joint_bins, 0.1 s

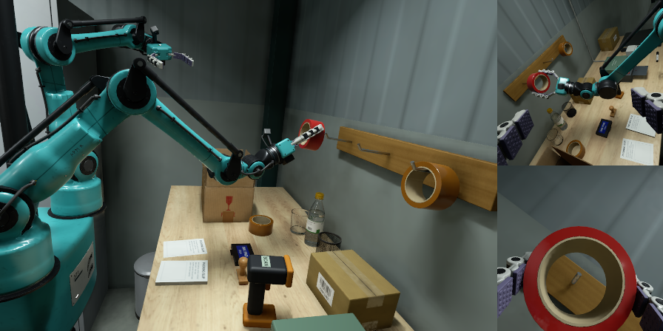R joints -20 45 129 6 -26 144, 822 101 448, 86 27 44, 6 -90 44, 102. L joints 61 -8 74 67 112 69, 352 308 643, 57 -74 -36, -82 -54 -19, 116. Torso joints 247. Camera 412 -782 559, 21 95 -25, 98 -19 8

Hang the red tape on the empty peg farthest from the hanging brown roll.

128 128 128 128 128 128 203 128 128 128 128 128 128 255 128
